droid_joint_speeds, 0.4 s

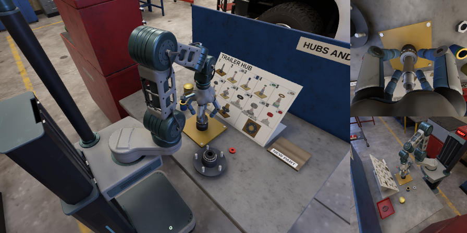R joints 38 -54 -7 138 0 49 -22, 427 -38 108, 0 0 -100, 80 60 0, 66, tips 0 -42 157, 43 0 157, 0 42 157, -42 0 157. Torso joints 554. Base. Camera -17 -520 742, 37 61 -70, 81 -58 -8

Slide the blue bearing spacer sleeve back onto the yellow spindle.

[-0.04, 0.03, -0.34, -0.44, 0.00, 0.78, 0.00, 0.59, 0.000, 0.000, 0.000, 0.000, 0.000, 0.000, 0.000, 0.000, 0.000, 0.000, 0.000, 0.000, 0.000, 0.000, 0.000, 0.000]
